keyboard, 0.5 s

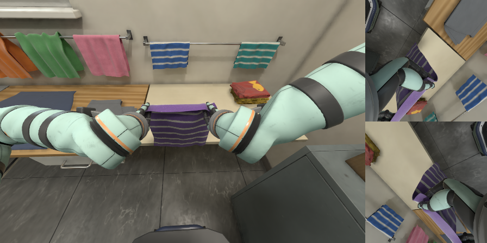R 83 257 293, -19 0 98, 0 100 0, 0, tips 13 33 105, 18 43 106, 4 41 106. L -106 257 284, 9 -1 100, 0 -100 -1, 0, tips 12 -31 105, 19 -42 105, 7 -40 106. Base. Head -3 34. Camera 1270, 1 75 67, 100 -1 0

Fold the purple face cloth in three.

R> a1 f41 w5 k5 l1 L> f41 w3 k6
